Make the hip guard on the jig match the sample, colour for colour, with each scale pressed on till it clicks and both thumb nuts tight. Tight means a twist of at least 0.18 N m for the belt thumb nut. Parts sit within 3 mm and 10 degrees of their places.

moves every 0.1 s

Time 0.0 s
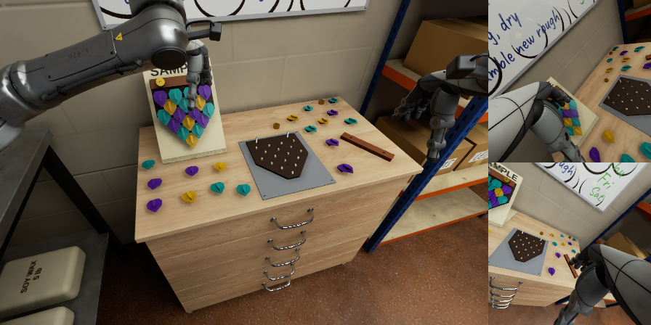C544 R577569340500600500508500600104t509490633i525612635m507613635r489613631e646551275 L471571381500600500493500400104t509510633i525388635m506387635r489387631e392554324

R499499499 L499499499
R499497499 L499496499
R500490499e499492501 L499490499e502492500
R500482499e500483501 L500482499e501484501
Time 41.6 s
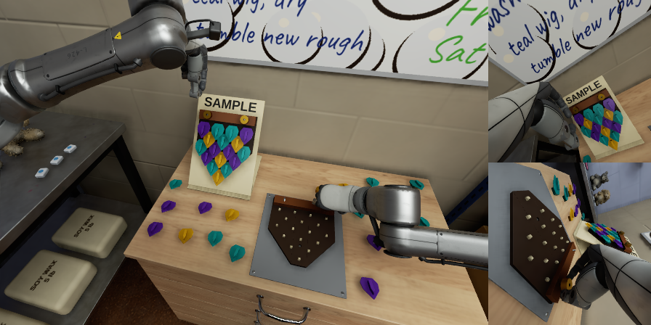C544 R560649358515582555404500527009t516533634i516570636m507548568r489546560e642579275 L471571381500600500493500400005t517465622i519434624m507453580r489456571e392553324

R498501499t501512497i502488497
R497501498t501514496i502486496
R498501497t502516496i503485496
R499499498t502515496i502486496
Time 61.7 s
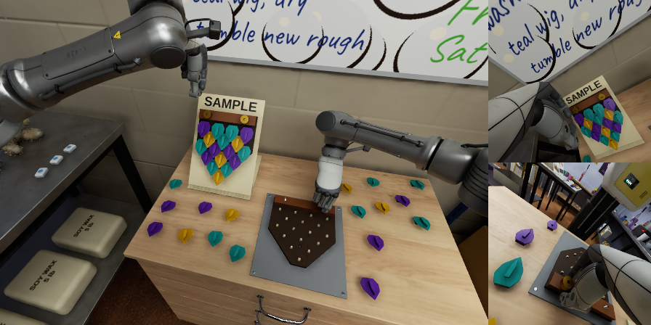C544 R559650360500600500469500405017t515527634i516574635m507547578r489544569e606576314 L471571381500600500493500400005t517465622i519434624m507453580r489456571e392553323

R501498498500501500500t500503500i500501500m499500503r500499502
R501497498500502500500t501505500
R501498498500503500500
R500499498500503500500t501504500
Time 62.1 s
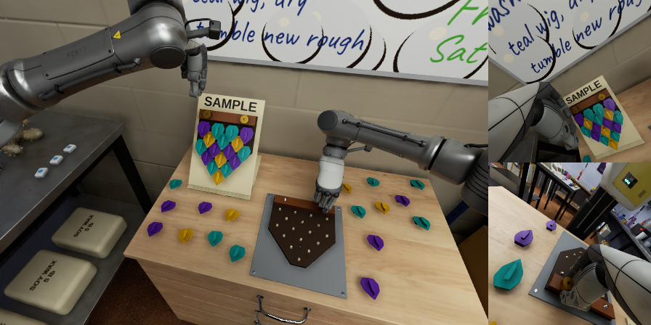C544 R560650359500600500466500406013t515532634i516576635m506546580r489543571e607575313 L471571381500600500493500400005t517465622i519434624m507453580r489456571e392553323

R500499499500503500500t500502499i500496499m500501499
R500499499500507500500t500499500i500499500m500501500
R499499498500525500500t500501500i500496500
R500499499500544500500e528501480
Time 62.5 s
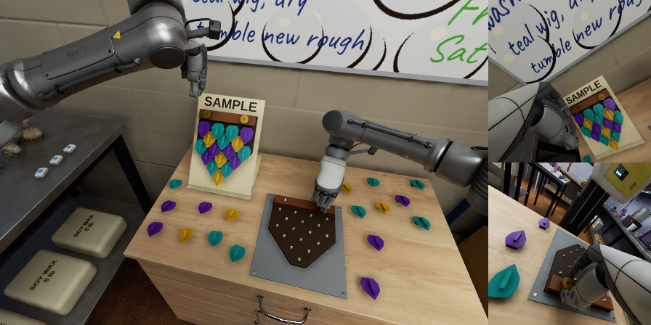C544 R560650359501600500449500414012t516532634i516574635m507547580r489543571e611576311 L471571381500600500493500400005t517465622i519434624m507453580r489456571e393553323

R501499499501552500500i500496500
R501499499501554500500t500499500i500501500
R501499498501554501500t500503499i500496499m500500499e537496466
R500499499501553501500t501508498i501492498m500500497r500500497
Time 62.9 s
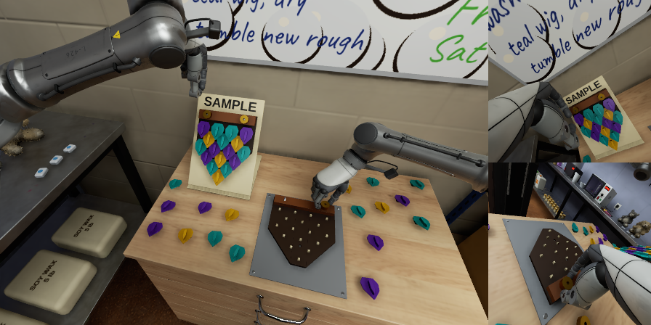C544 R559650359502600500403502477011t516533634i517572635m507547580r489543571e627574298 L471571381500600500493500400005t517465622i519434624m507453580r489456571e392553323

R500500499501549501500t501512497i501489497
R500499499502546501500t501511497i501491498m500500497r500500497
R499499498502544501500t501511497m500500497r500500497e516512473
R497499498501543501500t501510497m500500497r500500497e508542469
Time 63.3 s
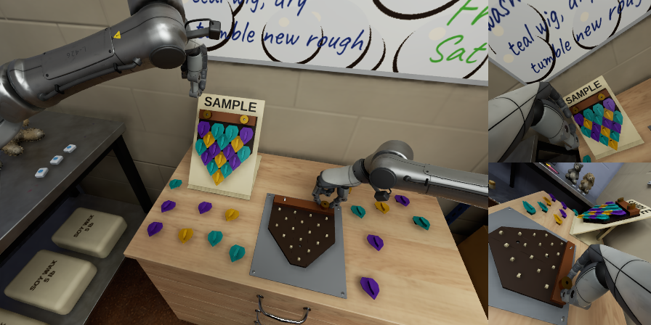C544 R560650360502600499412502547008t516534634i517570635m507547576r489543568e637574286 L471571381500600500493500400005t517465622i519434624m507453580r489456571e392553324

R497500498501545501500t501510497m500500497r500500497
R498500499502550500500t501511497m500500497r500501497
R497499499502552500500t501511497m500500497r500501497
R497499499502554499500t501511497m500500497r500501497
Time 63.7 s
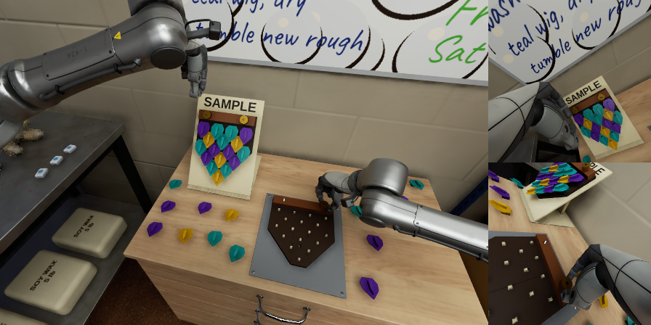C544 R560650360500600498466502594009t516533634i517569635m507548572r489544564e634596277 L471571381500600500493500400005t517465622i519434624m507453580r489456571e392553324

R498499500502554499500t501511497m500500497
R498499501501554499500t501511497m500500497r500501498e457540518
R498499501500549498500e457528524
R497499501501529498500t501512497i501495499m500501498r500502499
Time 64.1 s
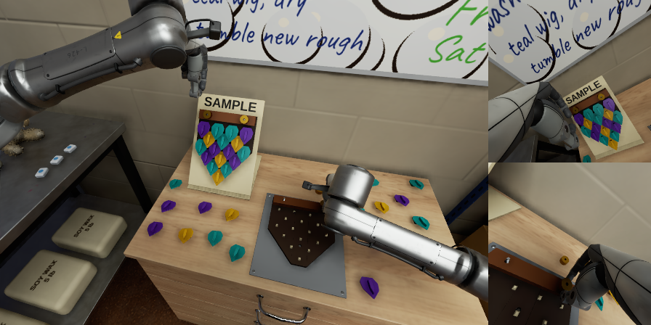C544 R560650360498600499542502591010t515531634i517568634m507548569r489545561e619613281 L471571381500600500493500400005t517465622i519434624m507453580r489456571e392553324

R498499501501510498500t501513497
Rt502513497
Rt501513497
R500499500500500500500t501513497
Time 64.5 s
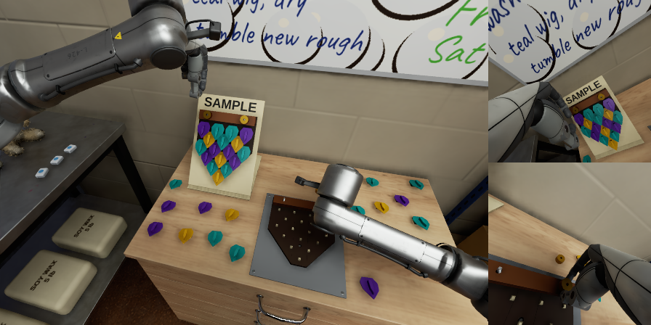C544 R560650360500600499550501586011t515531634i517568635m507549568r489547560e616614283 L471571381500600500493500400005t517465622i519434624m507453580r489456571e392553324

Rt501513497
Rt501513497
Rt501513497
Rt501510498i500496499
R499499501500498500500t500504499i500498499
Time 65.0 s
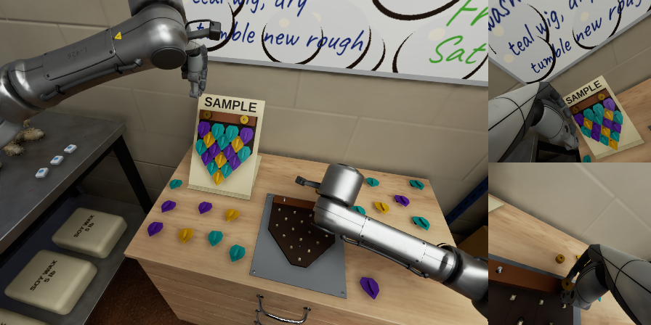C544 R560650359499600499550501587011t515532634i517568635m507549568r489547560e616614282 L471571381500600500493500400005t517465622i519434624m507453580r489456571e392553324

R498499502501496499500t500499500i500501500
R498499502501493499500
R499498501500488500500i500501500
R500498500500473500500t500501499i500501500
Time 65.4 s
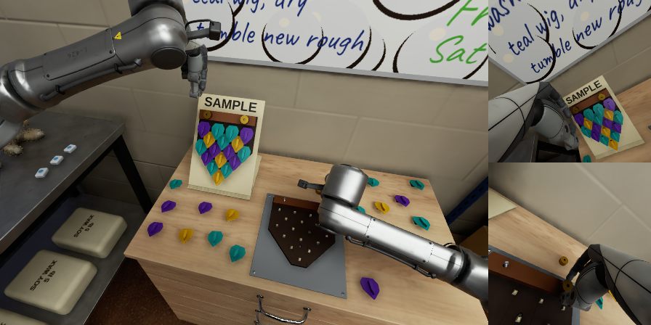C544 R559650360500600499535501594014t515528635i517569635m507549568r489547560e619612281 L471571381500600500493500400005t517465622i519434624m507453580r489456571e393553324

R500498500500457500500t500499499i500503500e536469487
R501497499500449501500i500502500
R501497498500447502500
R500498498500447502500
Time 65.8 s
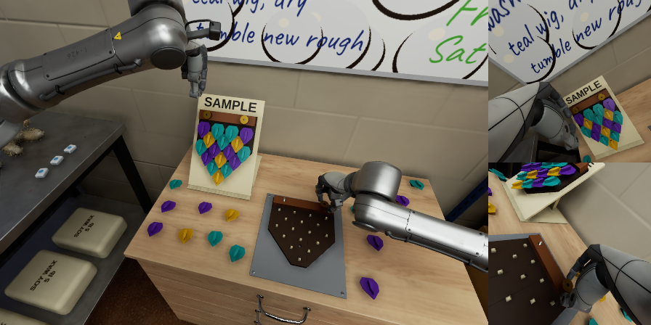C544 R559650360502600499460502592016t515527634i517571635m507549568r489547560e633597277 L471571381500600500493500400005t517465622i519434624m507453580r489456571e392553324

R500498499500447502500i500501500m500499505r500498504
R501497499500451502500i500502500m500498508r500499506e508442524
R502497500500456502500m500499509r500499506
R502497501500458501500i499501501m500498505r500499506
